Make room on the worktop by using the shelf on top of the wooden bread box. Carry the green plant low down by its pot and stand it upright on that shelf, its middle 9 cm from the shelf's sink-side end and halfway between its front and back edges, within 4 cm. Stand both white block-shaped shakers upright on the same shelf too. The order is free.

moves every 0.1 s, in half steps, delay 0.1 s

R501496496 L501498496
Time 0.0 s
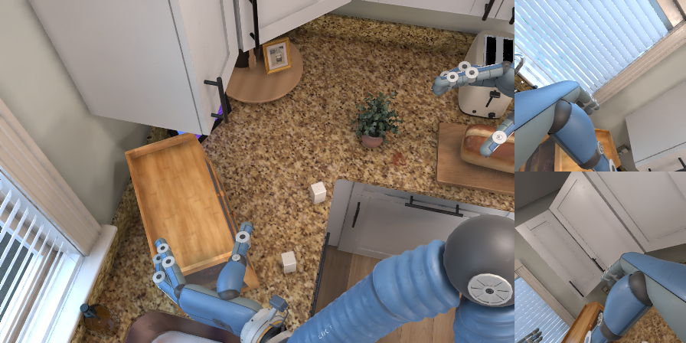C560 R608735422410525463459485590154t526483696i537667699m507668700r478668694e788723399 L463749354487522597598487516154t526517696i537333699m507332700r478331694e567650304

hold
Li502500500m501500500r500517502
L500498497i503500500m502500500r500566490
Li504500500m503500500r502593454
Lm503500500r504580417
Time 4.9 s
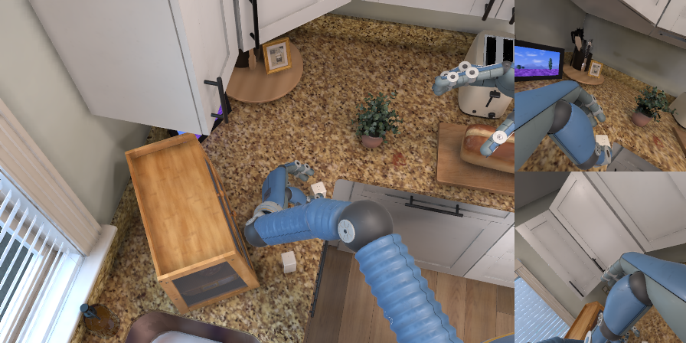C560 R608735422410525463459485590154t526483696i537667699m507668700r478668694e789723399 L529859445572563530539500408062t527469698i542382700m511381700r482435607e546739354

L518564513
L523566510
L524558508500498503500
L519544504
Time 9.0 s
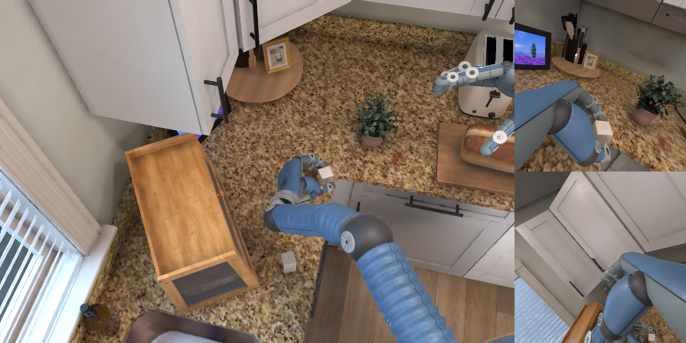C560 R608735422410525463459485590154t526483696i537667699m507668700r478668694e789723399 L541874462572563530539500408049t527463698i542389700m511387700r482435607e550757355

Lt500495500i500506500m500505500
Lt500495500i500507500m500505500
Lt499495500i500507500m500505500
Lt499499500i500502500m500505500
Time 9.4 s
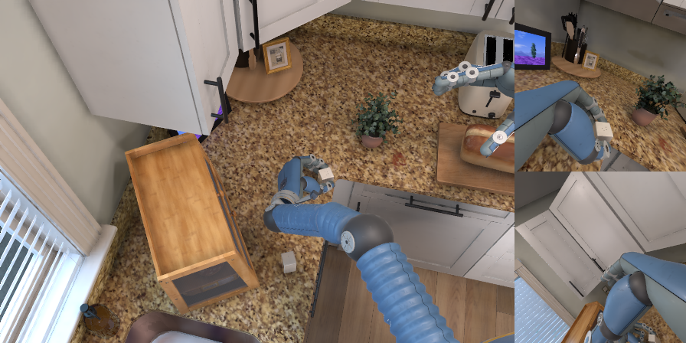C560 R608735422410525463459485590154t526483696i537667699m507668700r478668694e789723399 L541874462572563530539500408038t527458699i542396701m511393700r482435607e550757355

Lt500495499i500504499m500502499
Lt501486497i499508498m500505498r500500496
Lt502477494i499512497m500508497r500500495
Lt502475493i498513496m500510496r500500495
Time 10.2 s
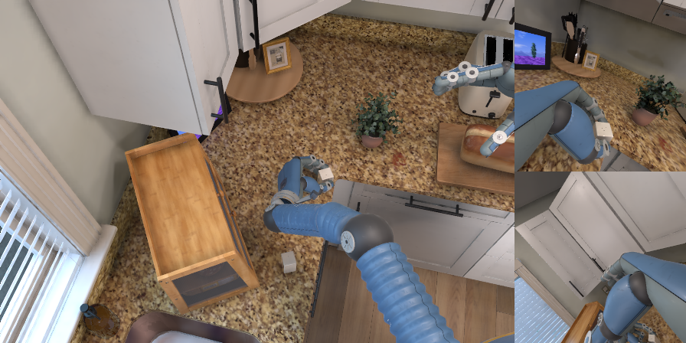C560 R608735422410525463459485590154t526483696i537667699m507668700r478668694e789723399 L541873461572563530539500408034t526456698i542398700m511395699r482435597e550755355

L481412488500492500500r500499496e517436510
L466394482500486500500r500499496e518412506
L455380474498482499500
L441374466498476499500r500498497
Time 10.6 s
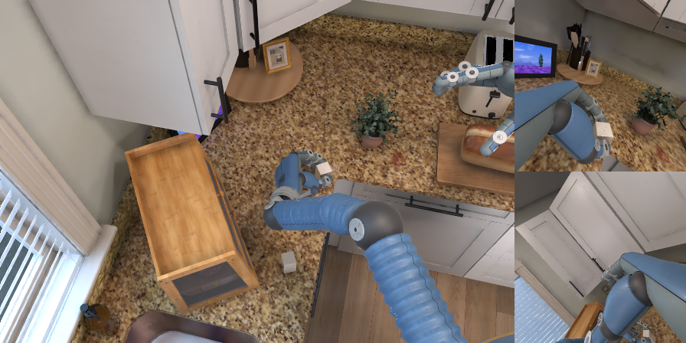C560 R608735422411525463459485590154t526483696i537667699m507668700r478668694e789723399 L536858460569563536546501411034t527456698i542398700m511395699r482433592e554740356

L434372458498474499500e486376479
L432374454498474499500e482376471
L431376449500474497500
L429380445500474497500
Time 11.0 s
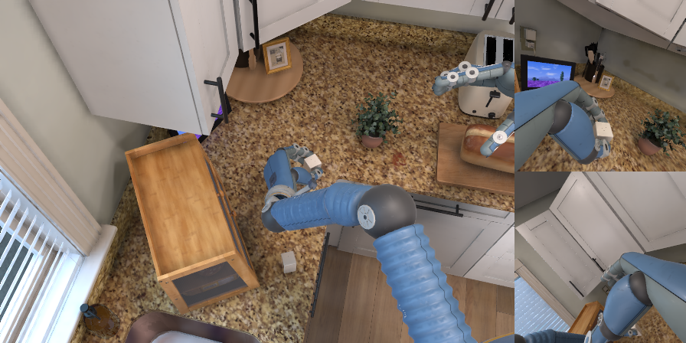C560 R608735422411525463458485590154t526483696i537667699m507668700r478668694e789723399 L525839454562563547560501420034t527456698i542398700m511395699r482432590e554717353

L426384442500472497500
L423388443498472499500
L419392442498472499500e508420466
L413396440498470499500e505428466
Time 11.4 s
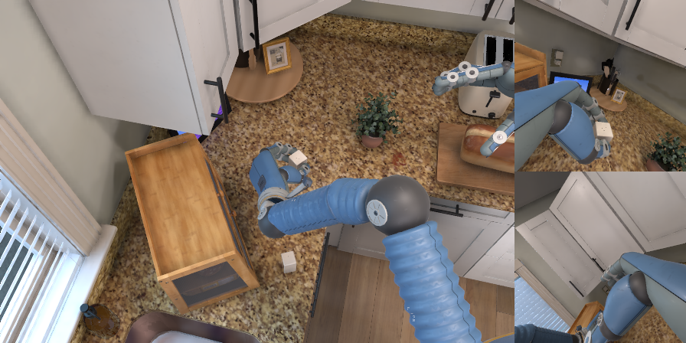C560 R608735422411525463459485590154t526483696i537667699m507668700r478668694e789723399 L512821446553563557573501432034t527456698i542398700m511395699r482432590e556700347

L407402438500470497500e502436467
L403408440500468497500
L394412441501468498500
L392420444500468500500
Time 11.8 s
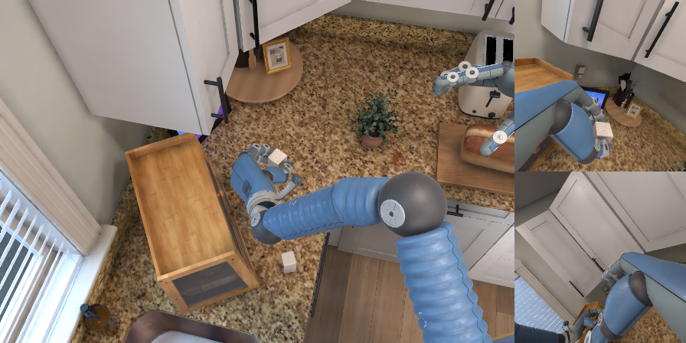C560 R608735422411525463459485590154t526483696i537667699m507668700r478668694e789723399 L497807437542563565584500446034t527456698i542398700m511395699r482432590e558688341

L385424447500466500500e489464472
L382432451500466500500t503475493i498514496r500499500e487474478
L378440459500464500500e485486484
L372448467500464500500e480496487
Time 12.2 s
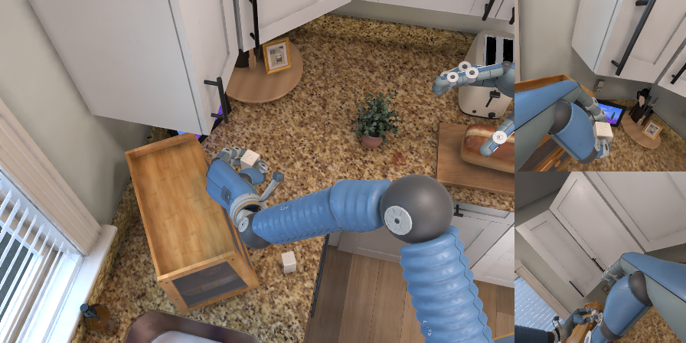C560 R608734422410525463459485590154t526483696i537667699m507668700r478668694e789723399 L477796430529563572593500463034t527456698i542398700m511395699r482431590e556681335

L369454475500462500500e475506494
L366464482500462500500e473518502
L363472493502460501500
L364486505500460503500
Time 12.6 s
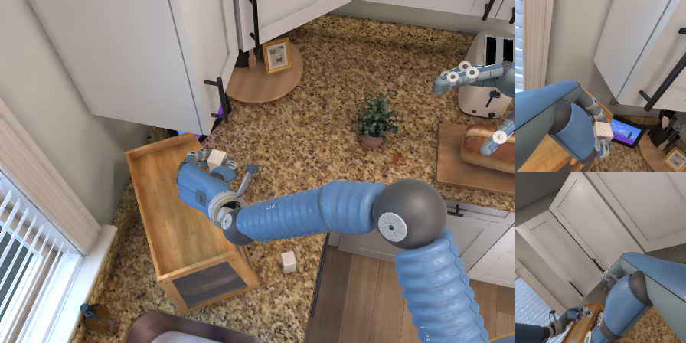C560 R608735422410525463459485590154t526483696i537667699m507668700r478668694e789723399 L456790428515563576598498482034t527456698i542398700m511395699r482431590e552681333

L364496518500460503500
L374504528500462503500
L390512537500464503500
L410514537500468503500
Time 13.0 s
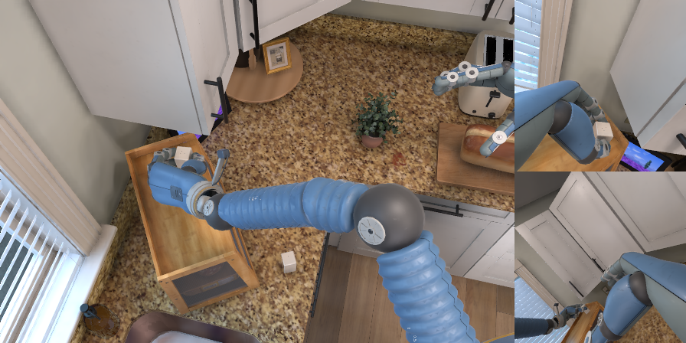C560 R607735422410525463459485590154t526483696i537667699m507668700r478668694e789723399 L434791432500563577600498501034t527456698i542398700m511395699r482431590e545688335

L435514534502474504500
L458508523502482504500
L479504512502488504500
L492498504
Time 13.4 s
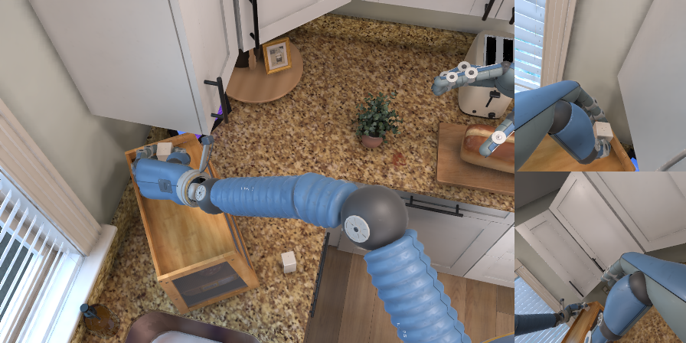C560 R607735422410525463459485590154t526483696i537667699m507668700r478668694e789723399 L424793437491563577599499512034t527456698i542398700m511395699r482431590e544696339

hold
hold
Lt504475493
hold
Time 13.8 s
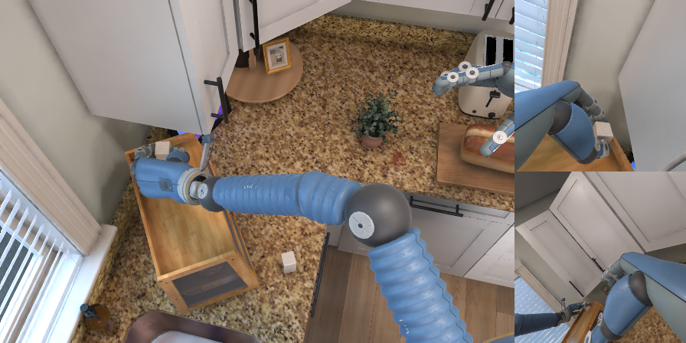C560 R608735422410525463459485590154t526483696i537667699m507668700r478668694e789723399 L424793437490563577599500514034t527456698i542398700m511395699r482431590e545697341

hold
L500498497
L500498497
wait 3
L501510498
L503520500e492536514
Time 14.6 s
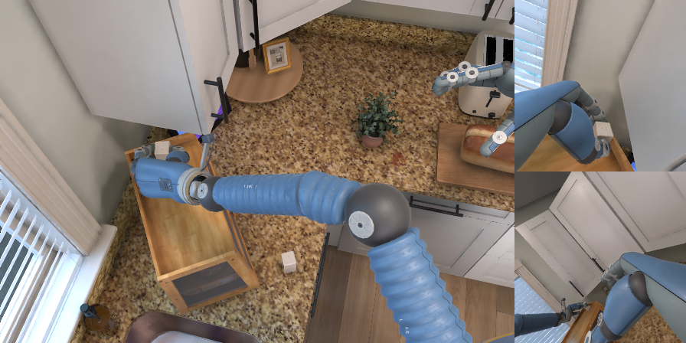C560 R608735422410525463459485590154t526483696i537667699m507668700r478668694e789723399 L424793438489563577599500514034t527456698i542397700m511395699r482431590e545698341

L504530498e492542517
L502528497e494542518
L502518497e493534512
Le491526508
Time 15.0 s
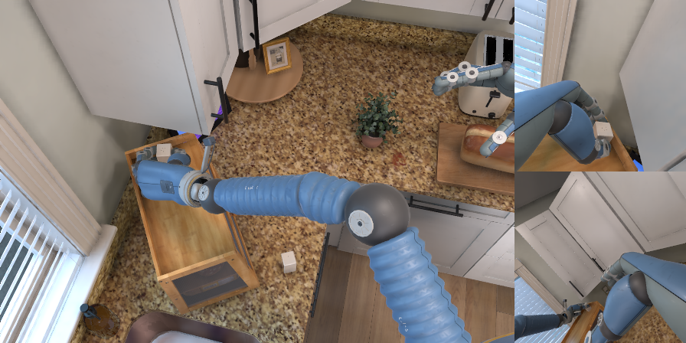C560 R607735422410525463459485590154t526483696i537667699m507668700r478668694e789723399 L424798438490563577599500514034t527456698i542397700m511395699r482431590e546702344

hold
L501504496
hold
hold
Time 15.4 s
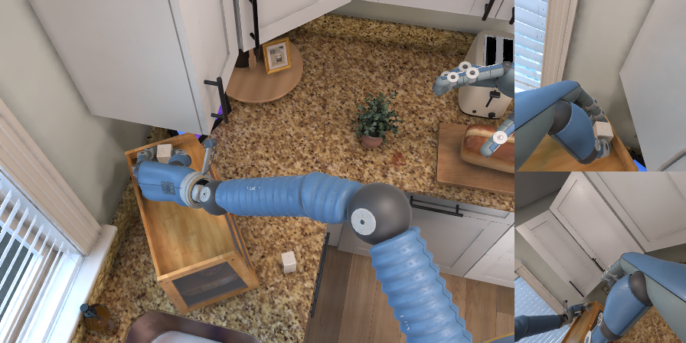C560 R608735422410525463459485590154t526483696i537667699m507668700r478668694e789723399 L424798438489563577599500514034t528456698i542397700m511395699r482431590e547703344

Lt501487497i499507498m499505498
Lt500499500i500500501m500500501
Lt500501500i500498500m500498500
L501506496t500502500i500497500m500497500
Lt500503499i500497499m500496499
Lt499507500i500490500m500492500r500502504
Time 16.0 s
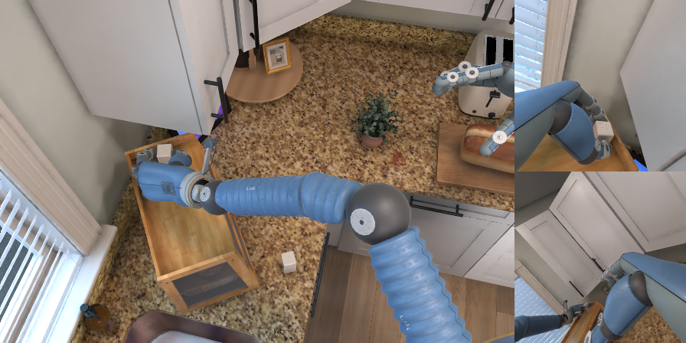C560 R608735422410525463459485590154t526483696i537667699m507668700r478668694e789723399 L424799438489563577599500514040t528459698i542394700m511392699r482431590e546703344

Lt499511500i500486499m500489500r500503509
Lt499508500i499489499m500492500r500504511
Lm500496500r500502510
Li500499500r500501507
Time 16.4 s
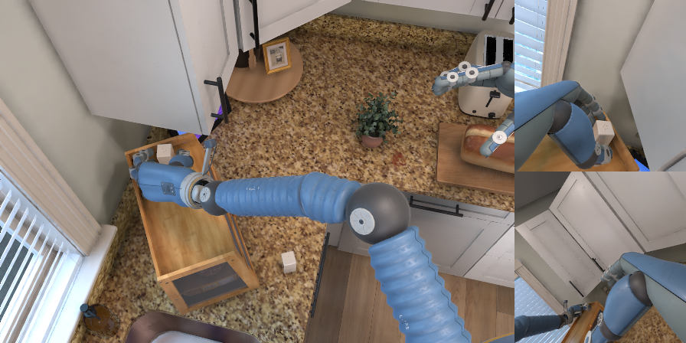C560 R608735422410525463459485590154t526483696i537667699m507668700r478668694e789723399 L424799438489563577599500514062t527469698i542381699m511382699r482435602e546703344

hold
L500498497r500500502
L501490486r500500501
L505476466
L511458441
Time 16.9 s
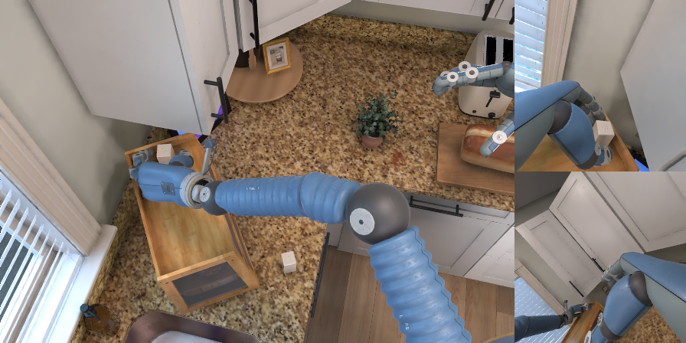C560 R608735422410525463459485590154t526483696i537667699m507668700r478668694e789723399 L424798437489563577599500514062t527469698i542381700m511382699r482435606e547701344

L525446419e517442478
L550446410498500499500e540434480
L581456411e572438491
L610474423497498498500e598452503
